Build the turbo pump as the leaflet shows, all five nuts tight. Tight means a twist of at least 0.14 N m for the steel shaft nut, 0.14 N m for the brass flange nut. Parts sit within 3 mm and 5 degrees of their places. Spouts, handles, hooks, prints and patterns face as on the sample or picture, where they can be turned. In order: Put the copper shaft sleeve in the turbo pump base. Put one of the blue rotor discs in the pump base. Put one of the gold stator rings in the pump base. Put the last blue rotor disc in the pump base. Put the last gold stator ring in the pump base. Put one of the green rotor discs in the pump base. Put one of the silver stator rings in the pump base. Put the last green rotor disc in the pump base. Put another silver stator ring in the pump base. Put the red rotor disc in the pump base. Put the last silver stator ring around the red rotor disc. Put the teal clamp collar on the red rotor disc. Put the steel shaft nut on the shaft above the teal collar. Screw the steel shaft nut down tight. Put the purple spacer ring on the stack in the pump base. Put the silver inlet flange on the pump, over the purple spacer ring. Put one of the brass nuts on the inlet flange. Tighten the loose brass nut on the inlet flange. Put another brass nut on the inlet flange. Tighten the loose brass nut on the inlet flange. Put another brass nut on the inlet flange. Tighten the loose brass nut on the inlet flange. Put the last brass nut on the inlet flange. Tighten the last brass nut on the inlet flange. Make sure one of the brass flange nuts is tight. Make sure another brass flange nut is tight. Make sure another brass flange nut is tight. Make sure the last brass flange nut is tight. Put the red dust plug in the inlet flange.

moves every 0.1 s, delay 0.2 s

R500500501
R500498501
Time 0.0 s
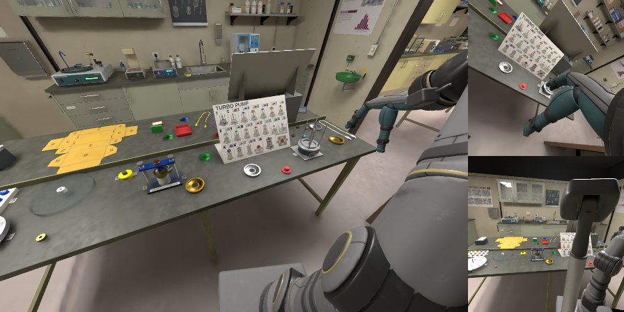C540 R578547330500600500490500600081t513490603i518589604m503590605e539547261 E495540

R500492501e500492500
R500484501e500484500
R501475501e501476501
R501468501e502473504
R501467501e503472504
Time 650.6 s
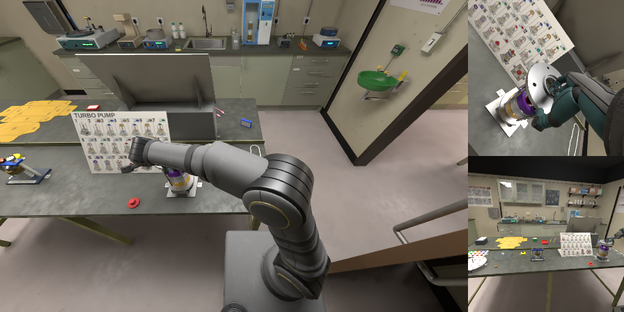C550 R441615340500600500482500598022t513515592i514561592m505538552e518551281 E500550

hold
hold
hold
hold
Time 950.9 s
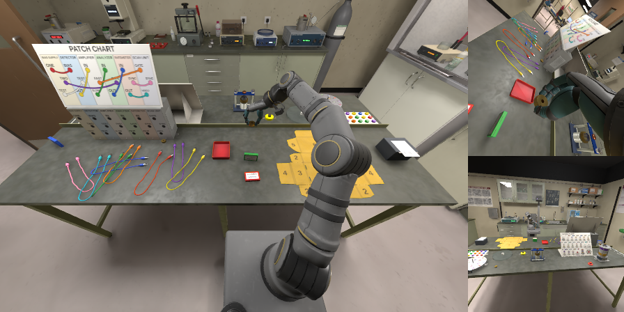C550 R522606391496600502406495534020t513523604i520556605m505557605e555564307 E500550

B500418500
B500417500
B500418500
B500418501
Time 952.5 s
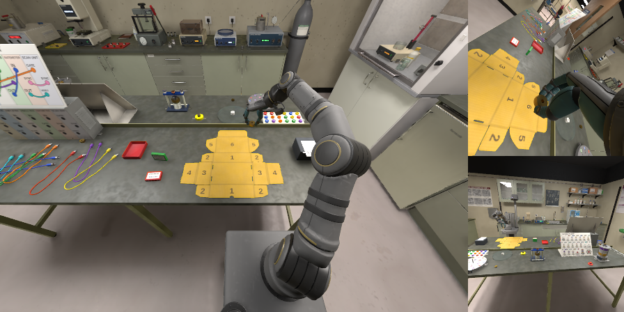C550 R522606391495600502406495534020t513523604i520556605m505557605e556564307 E500550

B500445500
B500448500
B500452500
B500455500
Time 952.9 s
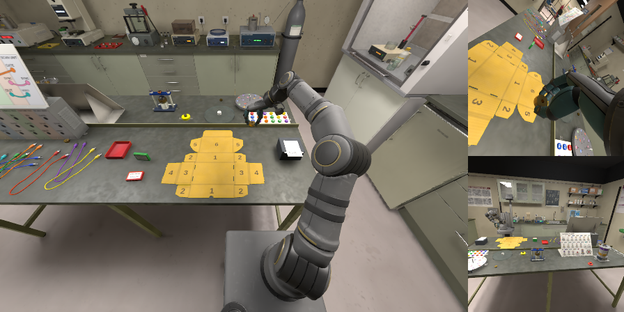C550 R522606391495600502406495534020t513523604i520556605m505557605e557564307 E500550

B500459500
B500463501
B500467501
B500471500
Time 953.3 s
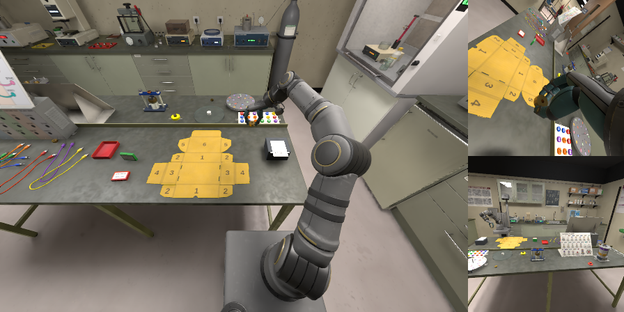C550 R522606391495600502406495534020t513523604i520556605m505557605e557564307 E500550

B500476500
B500480500
B500484500
B500489500
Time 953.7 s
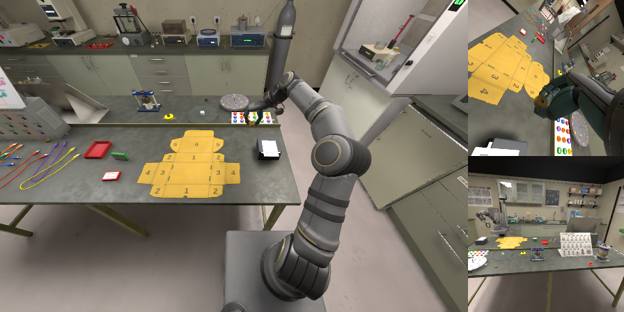C550 R522606391495600502406495534020t513523604i520556605m505557605e558564307 E500550

Rt500510498 B500494500
hold
hold
hold
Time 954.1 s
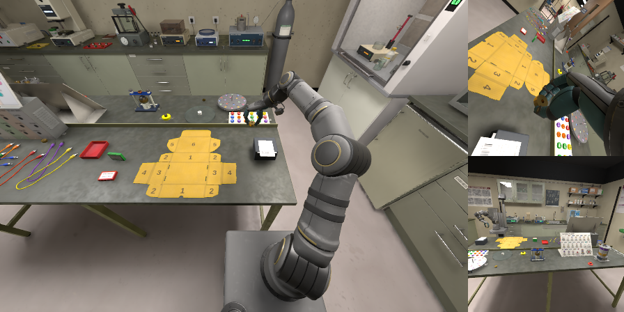C550 R522606391495600502406495534020t513523604i520556605m505557605e559564307 E500550

hold
Rt500509498i500496499m500496499
Rt500508498 B500498502
Rm500497499 B500494507
Rt500507498i499497499 B500488514
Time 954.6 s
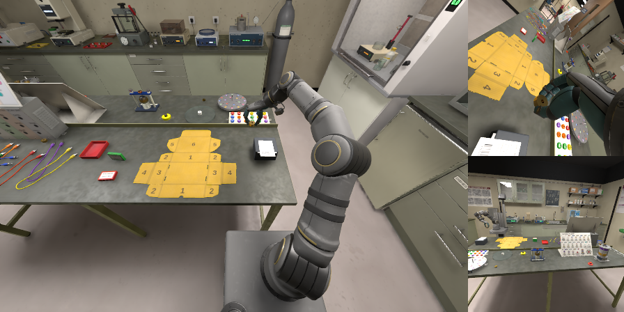C550 R522606391496600502406495534020t512523605i520556605m505557605e559564307 E500550

B500482522
Rt501507498 B501477529
Rt501509498i499496499m500496499 B501471536
Rt501511497i499495499m500495498 B501466543
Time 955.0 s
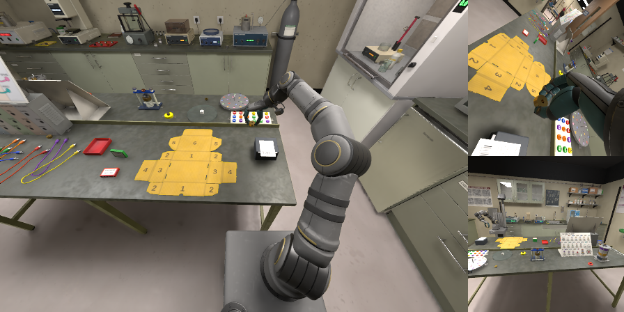C550 R522606391496600502406495534021t512523604i521556605m505557605e560564307 E500550

B501460550
Ri499494499m500494498 B502456555
B503451561
Rt502511497 B503447566
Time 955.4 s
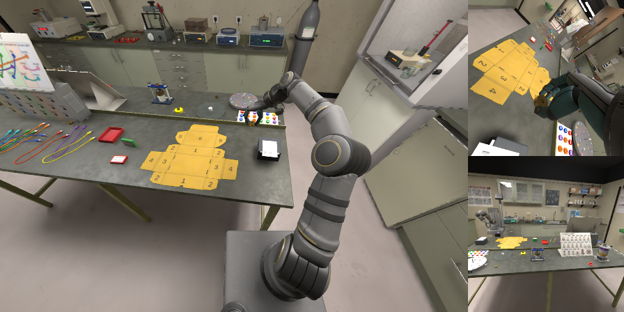C550 R522606391496600502406495534020t512523604i520556605m505557605e560564307 E500550

B504443571
B504440576
Rt501510498i499495499m500495499 B505436580
B505434583
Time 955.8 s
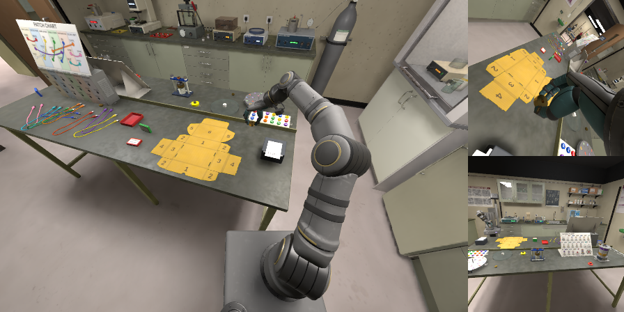C550 R522606391496600502406495534020t513523604i520556605m505557605e560564307 E500550

Rt501509498 B505431586
Rt500508498i500496499m500496499 B505430588
Rt500506498i500497499m500497499 B505428590
Rt500505499m500498499 B506427591
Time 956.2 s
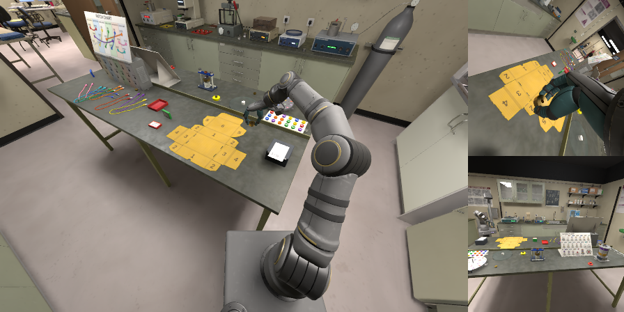C550 R522606391496600502406495534020t513523605i520556606m505557605e559564307 E500550

Ri499498499 B506427592
Rt501507499m500497499 B506427592
Rt501509498i499496499m500496499 B506427591
Rt501511497i499495499m500495498 B506428590
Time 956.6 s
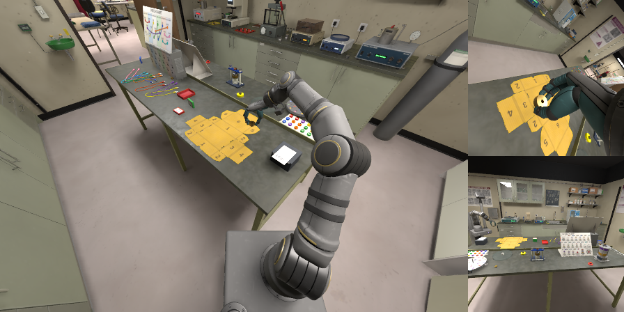C550 R522606391496600502406495534021t512523605i521556605m505557605e559564307 E500550

Rt501510497 B506430588
B505432586
Ri499494499 B505434582
Rt501511497m499494498 B504437579
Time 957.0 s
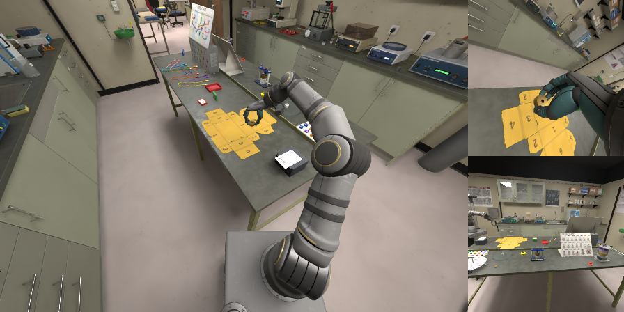C550 R522606391496600502406495534020t513524604i520556605m505557605e559564307 E500550

B504440575
B503443571
Rt500510498m500495499 B503447566
B503452561
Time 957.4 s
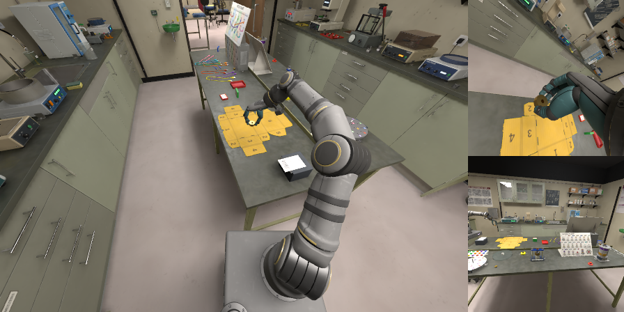C550 R522606391496600502406495534020t513523604i520556606m505556605e559564307 E500550

Rt500509498i500495499m500496499 B503457555
Rt501508498i500496499 B502461548
Rt501506499i500497499m500497499 B501466542
Rt500505499i499498499m501498499 B500472535
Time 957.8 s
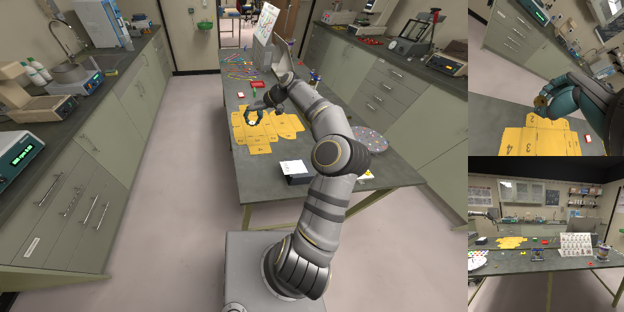C550 R522606391496600502406495534020t512523605i520556606m505556605e559564307 E500550

Rt500504499 B500477529
B500483521
Rt500505499 B501489514
Rt501509498i500496499m500496499 B500495507
